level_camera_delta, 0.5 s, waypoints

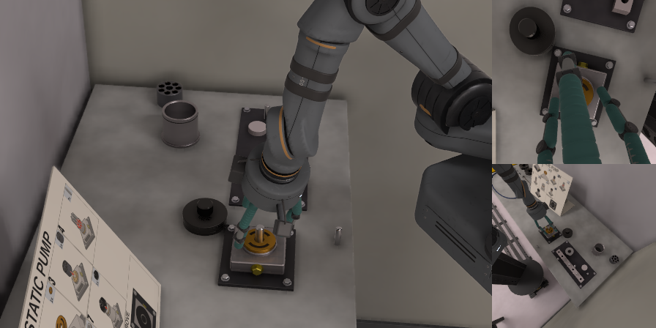R 47 963 1059, -14 93 34, 62 -19 76, 79. Camera 1880, 2 62 79, 100 -3 0

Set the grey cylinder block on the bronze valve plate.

R476465559487516516500
